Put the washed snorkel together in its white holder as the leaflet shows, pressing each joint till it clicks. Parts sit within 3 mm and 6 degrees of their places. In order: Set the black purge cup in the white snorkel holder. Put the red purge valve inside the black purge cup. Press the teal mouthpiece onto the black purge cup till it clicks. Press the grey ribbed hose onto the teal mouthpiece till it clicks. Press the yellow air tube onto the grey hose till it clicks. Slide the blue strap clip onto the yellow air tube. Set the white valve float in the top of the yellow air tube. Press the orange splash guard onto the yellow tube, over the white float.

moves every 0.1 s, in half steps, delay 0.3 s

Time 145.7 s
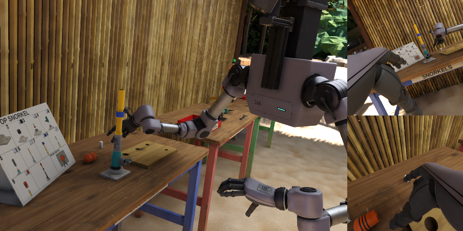C513 R442625628441577477472507596057t515498625i525597626m505543575r489540566l473537559e551605648 L567619484451575545575562479096t515512623i526395624m505394625r484394622l460398603e678605488

R495520588494516499500t500510500i499490500
R495520581496516498500t500511500i499490500
R487522560498512497500t500510500i499489500
R479522536501506497500t500508500i499489500
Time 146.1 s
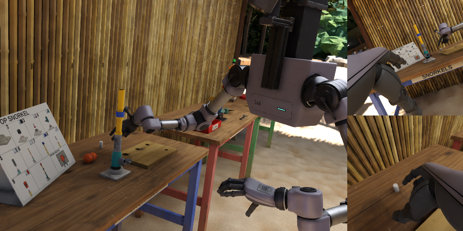C513 R441630649438576481484511598036t515513625i524583626m505543575r489540566l473537559e551596662 L567619484451575545575563479096t515512623i526395624m505394625r484394622l460398603e678605488

R476518514t500498500i500497500
R479516502t500506498i499491498m500500498r500500498l500500499
R489510498t500501500i500497500m500500499r500499500l500501500
Rt500501500i500498500r500500501l500500501
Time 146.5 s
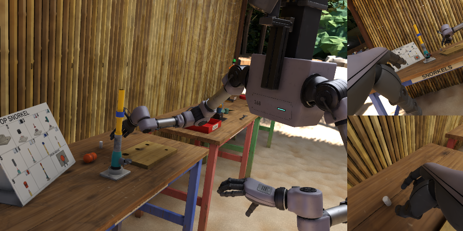C513 R437634656438577483488512599023t515520625i523573626m505543575r489540566l473537559e549595663 L567619484451575545575563479096t515512623i526395624m505394625r484394622l460398603e678605488

Rt500507499i499493498m500500499r500500499l500500499
Rt500501500i500501500m500500501r500500501l500499500
R499500498i500503501r500500501
R485508493498502501500r500500501l500500501
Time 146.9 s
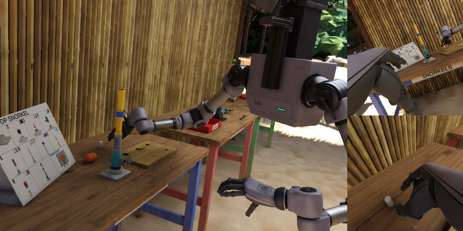C513 R436635656438577483488512599017t515523624i522567625m505543573r489540566l473538559e548596660 L567619484451575545575562479096t515512623i526395624m505394625r484394622l460398603e678605488

R472518490
R468522488
R470520491501500502500
R475518495
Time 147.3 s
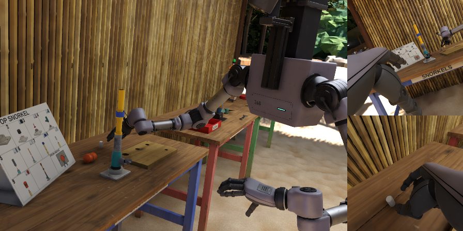C513 R432637655438577483489513599019t515523624i523570626m505543574r489540566l473537560e545597655 L567619484451575545575562479096t515512623i526395624m505394625r484394622l460398603e678605488

R481514496
R488508496
R493504497
R497504499
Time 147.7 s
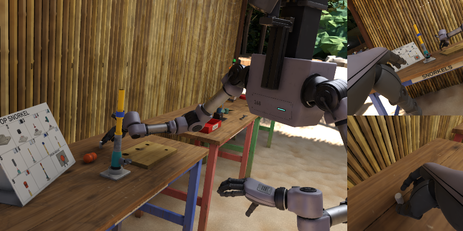C513 R427641654438576484489512599019t515523624i523570626m505543574r489540566l473537560e541599648 L567619484451575545575562479096t515512623i526395624m505394625r484394622l460398603e678605488

hold
hold
hold
Rt500504500i499495500
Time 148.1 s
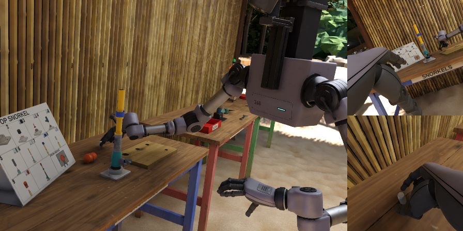C513 R426642653437576484489512599019t515523624i523570626m505543574r489540566l473537560e540599646 L567619484451575545575562479096t515512623i526395624m505394625r484394622l460398603e678605488

Rt500505500i499494500
Rt500505500i499494500
Rt500504500i499494500
Rt500504500i499494500
Rt500504500i499493499
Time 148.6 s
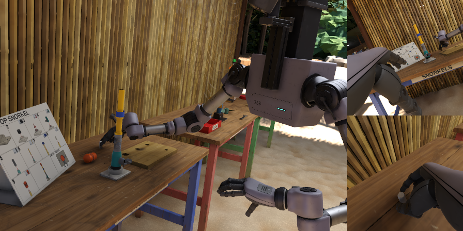C513 R426642653437576484489512599011t515528624i522564626m505543574r489540566l473537560e540599646 L567619484451575545575562479096t515512623i526395624m505394625r484394622l460398603e678605488

Rt500504500i499493499
Rt501502500i500496499
Rt501508498i499492497m500500498r500500498l500500498
Rt502514496i499488495m500500497r500500497
